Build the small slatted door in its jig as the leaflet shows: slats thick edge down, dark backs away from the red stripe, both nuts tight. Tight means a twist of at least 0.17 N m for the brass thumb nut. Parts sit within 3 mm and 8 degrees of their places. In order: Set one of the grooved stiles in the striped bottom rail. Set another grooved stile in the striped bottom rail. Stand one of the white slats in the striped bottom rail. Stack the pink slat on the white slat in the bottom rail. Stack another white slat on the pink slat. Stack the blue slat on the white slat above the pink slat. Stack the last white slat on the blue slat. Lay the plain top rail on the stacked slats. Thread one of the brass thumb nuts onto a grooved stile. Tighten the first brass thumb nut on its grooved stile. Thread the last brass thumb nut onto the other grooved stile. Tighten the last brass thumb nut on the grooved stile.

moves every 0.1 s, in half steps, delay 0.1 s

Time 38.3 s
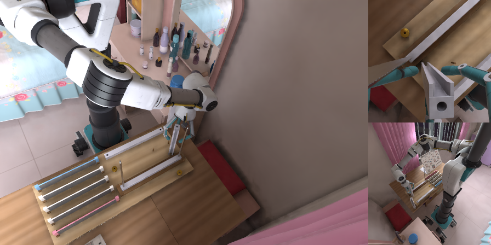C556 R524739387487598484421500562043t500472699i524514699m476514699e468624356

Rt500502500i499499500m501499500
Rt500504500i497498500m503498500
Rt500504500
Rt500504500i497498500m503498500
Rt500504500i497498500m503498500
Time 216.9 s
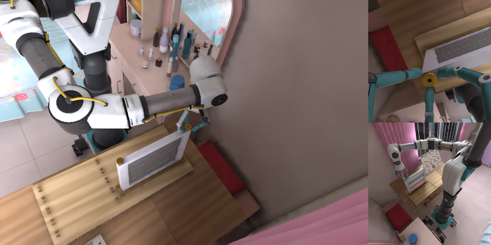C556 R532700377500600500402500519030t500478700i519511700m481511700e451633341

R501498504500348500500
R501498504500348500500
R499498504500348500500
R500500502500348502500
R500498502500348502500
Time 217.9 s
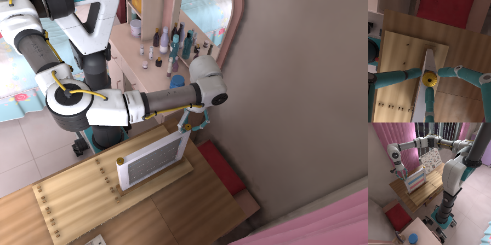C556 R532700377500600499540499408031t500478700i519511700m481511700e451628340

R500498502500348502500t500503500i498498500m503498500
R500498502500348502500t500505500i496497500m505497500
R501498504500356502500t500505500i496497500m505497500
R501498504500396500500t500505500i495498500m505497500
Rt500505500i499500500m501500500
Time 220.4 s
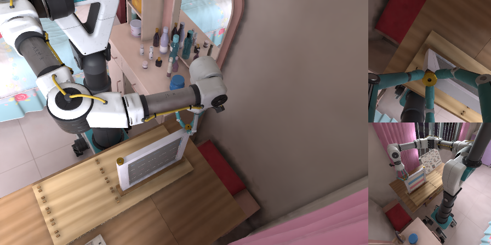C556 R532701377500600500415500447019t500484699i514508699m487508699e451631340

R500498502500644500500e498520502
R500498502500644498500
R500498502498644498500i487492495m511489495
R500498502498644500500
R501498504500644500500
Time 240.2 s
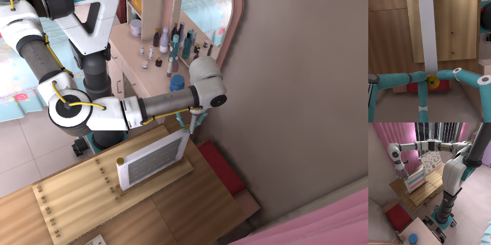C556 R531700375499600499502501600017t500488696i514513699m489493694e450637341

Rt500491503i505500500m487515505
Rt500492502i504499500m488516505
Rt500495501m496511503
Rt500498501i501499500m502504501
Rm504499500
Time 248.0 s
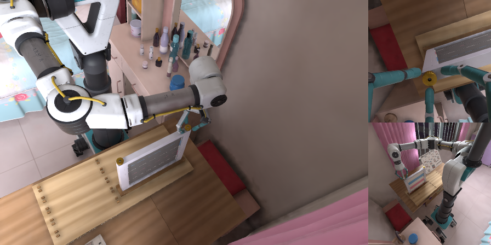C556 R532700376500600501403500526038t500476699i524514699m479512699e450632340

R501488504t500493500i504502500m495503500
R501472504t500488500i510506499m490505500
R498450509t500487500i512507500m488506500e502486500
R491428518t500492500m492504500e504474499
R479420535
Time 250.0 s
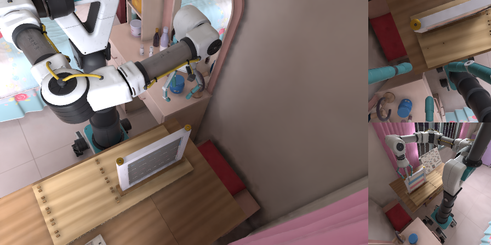C556 R518678397500600500403500526067t500460699i535520700m465520699e452619340

hold
hold
hold
hold
hold
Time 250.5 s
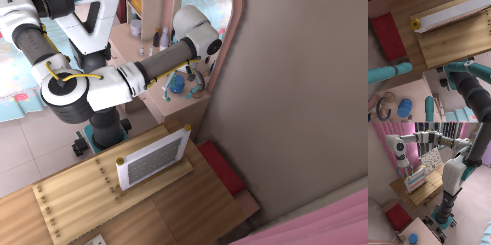C556 R518678397500600500403500526067t500460699i535520700m465520699e452619340

done
